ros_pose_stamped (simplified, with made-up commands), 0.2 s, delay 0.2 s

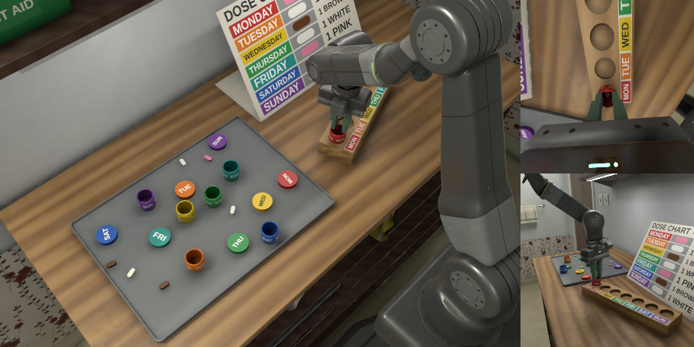R 524 -140 921, 0 0 -100, -94 -34 0, 17. Base. Camera 45 540 1856, 44 -39 -81, -68 -74 -2
pose: {position: {x: 0.5241, y: -0.1402, z: 0.9205}, orientation: {x: 0.818, y: -0.575, z: 0.000, w: 0.002}}
gripper: {position: 0.0173}
base: {forward: 0.0000, left: 0.0000, turn_left: 0.000}

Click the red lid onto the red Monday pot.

pose: {position: {x: 0.5244, y: -0.1213, z: 0.9408}, orientation: {x: 0.823, y: -0.568, z: 0.002, w: -0.001}}
base: {forward: 0.0000, left: -0.0001, turn_left: 0.000}
